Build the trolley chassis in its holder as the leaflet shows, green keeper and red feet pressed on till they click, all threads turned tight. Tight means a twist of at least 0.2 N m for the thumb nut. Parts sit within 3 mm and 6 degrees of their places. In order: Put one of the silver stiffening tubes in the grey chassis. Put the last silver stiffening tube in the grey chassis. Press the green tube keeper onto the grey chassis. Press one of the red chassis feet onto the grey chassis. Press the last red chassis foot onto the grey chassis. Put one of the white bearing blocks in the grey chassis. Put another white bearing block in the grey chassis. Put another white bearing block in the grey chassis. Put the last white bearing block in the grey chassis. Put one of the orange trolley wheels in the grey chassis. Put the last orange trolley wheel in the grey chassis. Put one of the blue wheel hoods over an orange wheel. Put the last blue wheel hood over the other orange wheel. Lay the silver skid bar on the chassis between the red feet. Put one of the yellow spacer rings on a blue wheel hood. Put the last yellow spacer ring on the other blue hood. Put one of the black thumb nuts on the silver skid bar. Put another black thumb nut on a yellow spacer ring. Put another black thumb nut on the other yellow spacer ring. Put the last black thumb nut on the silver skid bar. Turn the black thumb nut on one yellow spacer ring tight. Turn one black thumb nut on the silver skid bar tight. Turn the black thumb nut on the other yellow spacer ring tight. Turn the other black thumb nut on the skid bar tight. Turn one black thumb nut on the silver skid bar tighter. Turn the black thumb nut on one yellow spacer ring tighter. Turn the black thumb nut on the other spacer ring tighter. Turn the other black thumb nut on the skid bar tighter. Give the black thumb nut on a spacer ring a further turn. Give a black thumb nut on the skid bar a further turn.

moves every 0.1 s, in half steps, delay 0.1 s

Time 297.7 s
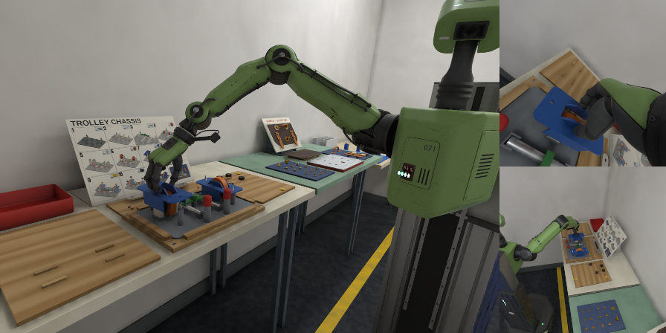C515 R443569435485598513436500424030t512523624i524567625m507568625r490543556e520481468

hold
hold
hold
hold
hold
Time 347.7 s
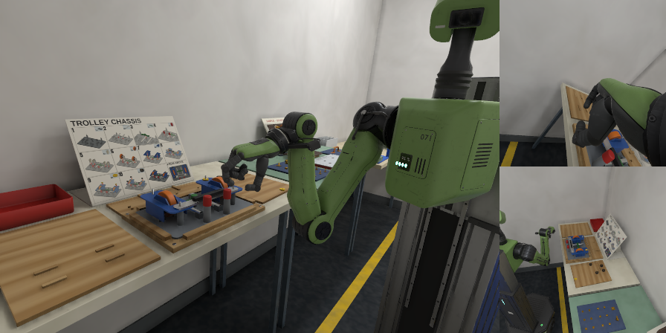C515 R495556407467593486414464464017t517524607i517569608m506543574r490540566e550589430

B500500445
B500500439
R499500501 B500500433
B500500429
B500500425
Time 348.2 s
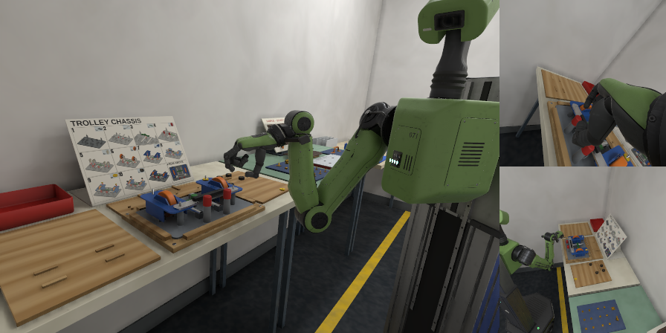C515 R496556436465593494408464484017t517524607i517569608m506543574r490540566e555589448

R502500501 B500500422
B500500420
B500500419
B500500419
B500500421
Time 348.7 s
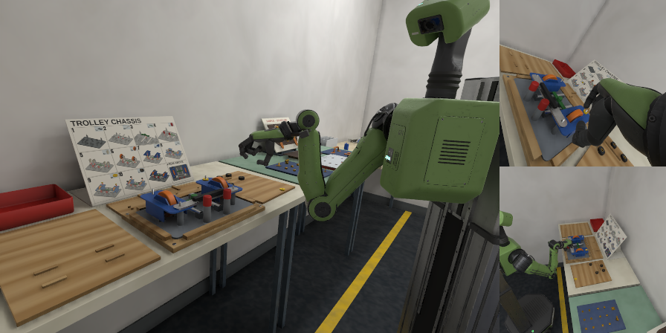C515 R507556474465593505407464512017t517524607i517569608m506543574r490540566e567589468

B500500424
B500500427
B500500431
B500500437
B500500443
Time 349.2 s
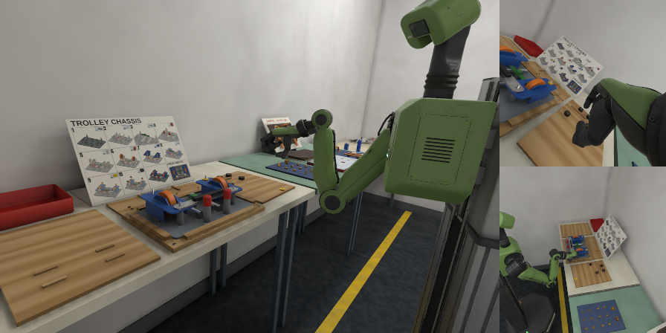C515 R527556504467593514414464537017t517524607i517569608m506543574r490540566e583589481

B500500450
B500500458
R498500500 B500500466
B500500475
B500500483
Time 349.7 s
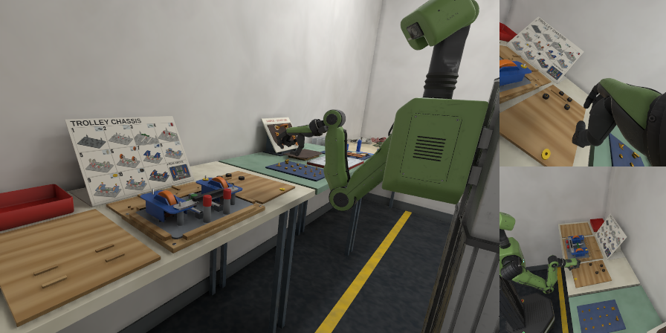C515 R542556518470593519421464550017t517524607i517569608m506543574r490540566e593589487

R500500498
hold
hold
hold
hold
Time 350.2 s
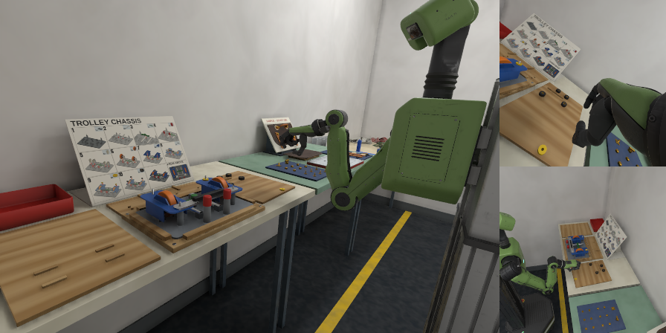C515 R542556518470593519421464550017t517524607i517569608m506543574r490540566e594589487

R494522497497498494500i499501500
R487548495493494489500
R485566492488494479500t500499500
R489572491485492473500
R493570493485494473500
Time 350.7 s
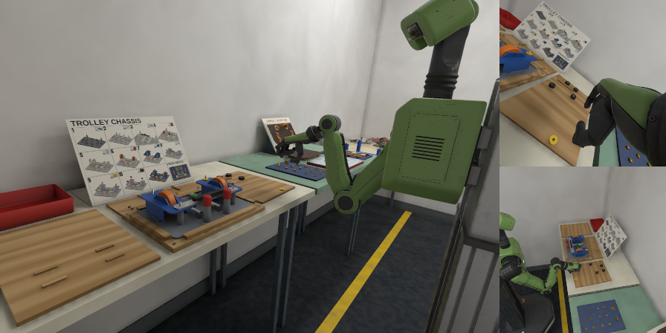C515 R540571516486599508414483548018t517523607i517570608m506543574r490540566e596591483

R496562496485496475500
R498548500490498481500
R498534500493498489500
R500518500497500494500
hold
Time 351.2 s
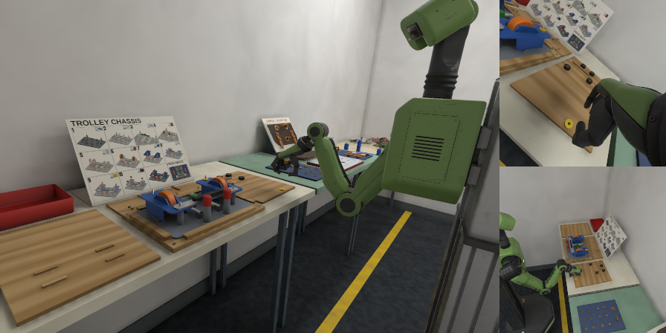C515 R540581516498600501412498548018t517523607i517570608m506543574r490540566e597592482

R500500500500500500500
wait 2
R498518500500500498500
R496536498500498496500
R496544498
R498544498500500500500
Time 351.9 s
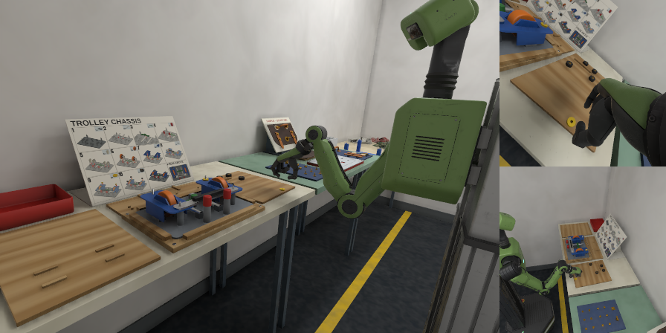C515 R539588516500600500412500547018t517523607i517570608m506543574r490540566e600594479

R500540498
R500532500
R500526500
R500520500
R500512500
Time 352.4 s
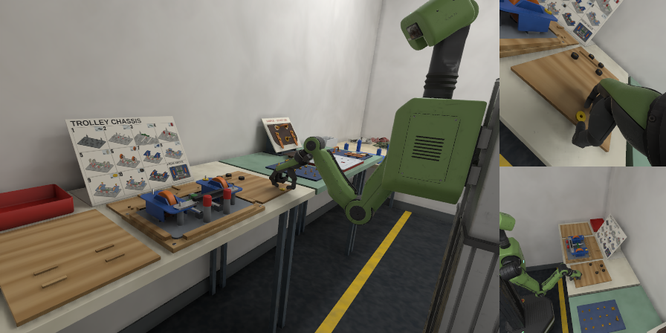C515 R539596516500600500412500547018t517523607i517570608m506543574r490540566e605597476

hold
hold
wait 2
Rt500505500i500495500
hold
Ri500495500
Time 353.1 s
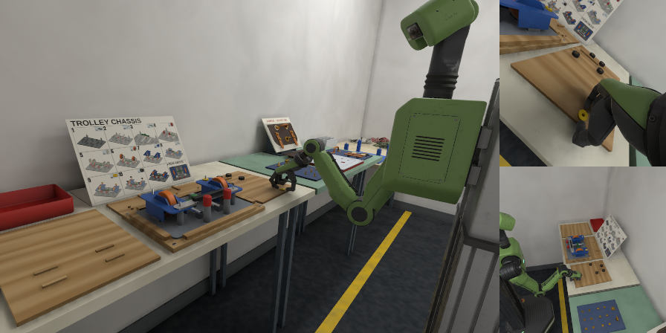C515 R539597516500600500412499547013t517527607i517567608m506543574r490540566e605597475

Ri501495500
Rt500501500i500495500
Rt501502500i501495500
R500500500t501503500i501495500
Rt500504500i500495500
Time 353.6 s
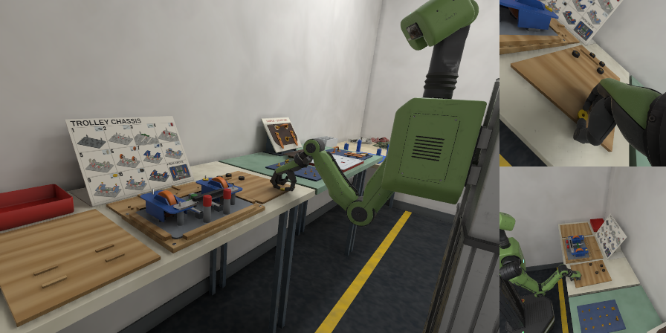C515 R539597516500600500412500547008t518529607i518562608m506543574r490540566e605597475

Rt500501499i500498499r500500499
Rt500503498i501497498m500500497r500500497
R500490500i501497497
R500466500t500504498i501495498m500500497r500500497
R500440500500500502500m500500497r500500497
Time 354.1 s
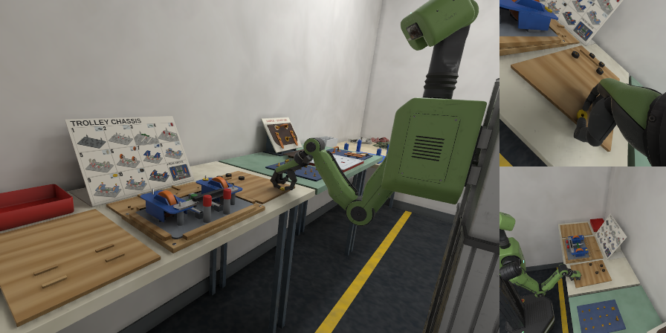C515 R539593516500600500412500547007t518531607i518562608m506543571r490540563e603596477

R500420500502500504500m500500497
R503410506505504512500m500500497r500500497
R510410515513512527500
R517422528516522535500m500500497r500501497
R525442546514530537500
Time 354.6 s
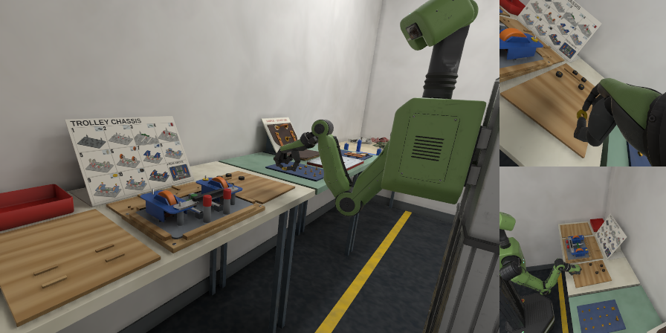C515 R541571519482598510418480554006t518531607i518562608m506543567r490541559e598592485

R528460559512534537500
R533472569510536535500m500501499r500501499
R540478576512534537500
R547478580516530539500
R548480575518520534500
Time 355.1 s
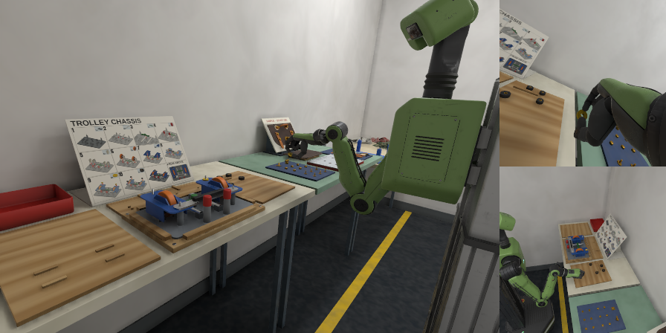C515 R551561541454583533454446571007t518531606i518562609m506544565r490542557e624594500

R549484567519510526500
R547488559518502518500
R542490552517496510500
R535492549514490503500
R529494543512484497500
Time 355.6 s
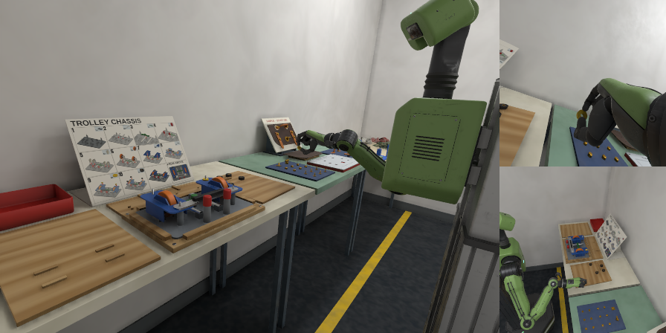C515 R562558556444571543458432560007t518531607i518562609m506544565r490542557e665573521

R523496542509482489500
R516498539506482483500
R508500537502482480500
R502502538497482476500
R496504539495484472500
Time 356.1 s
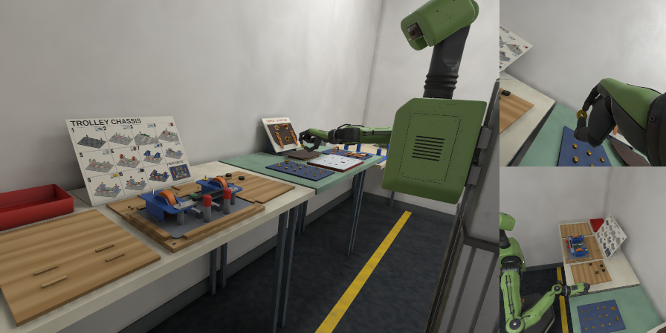C515 R565559566450578536439438550007t518531607i518562608m506544565r490542557e677523536

R488506537493486469500
R478508539490490467500
R468510542491494469500
R458514543489498469500
R454516539491502475500
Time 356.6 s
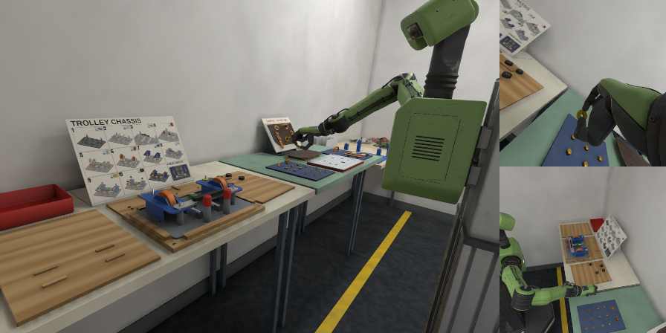C515 R560562577472593525421463549007t518531607i518562609m506544565r490542557e648481538

R457514531494504481500
R472508519495502490500
R489502507498502496500
hold
hold
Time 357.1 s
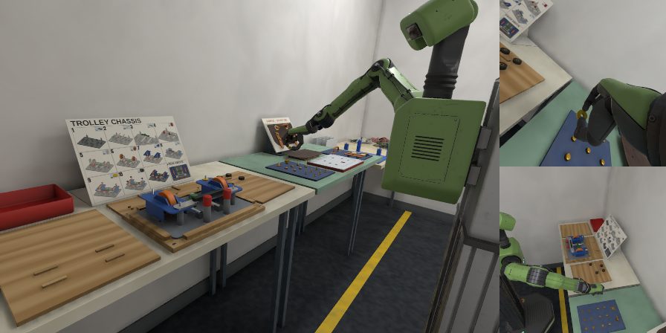C515 R554565581481596521419473551007t518531607i518562609m506544565r490542557e631475536

hold
B500500502
B500500508
B500500518
Rt500502499i501494497 B500500528
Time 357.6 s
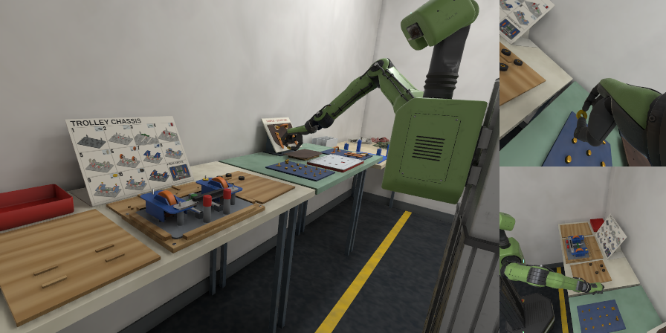C515 R550565579481596521418472549007t518531607i518562609m506544565r490542557e629475536

B500500537
R498500498 B500500544
R498500498 B500500551
R498500498 B500500558
B500500565
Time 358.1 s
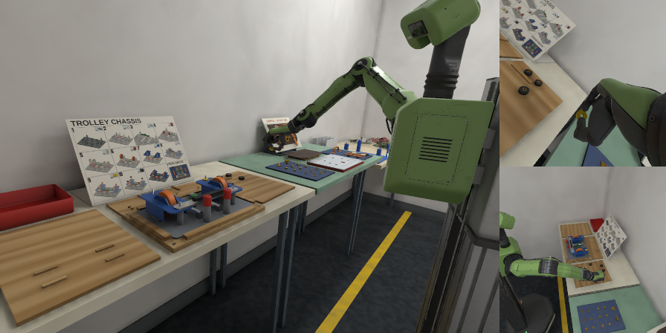C515 R519565561477596517409473532007t518530607i518561608m506544565r490542557e607475535

R498500498 B500500570
B500500574
B500500576
R501498498 B500500579
B500500581
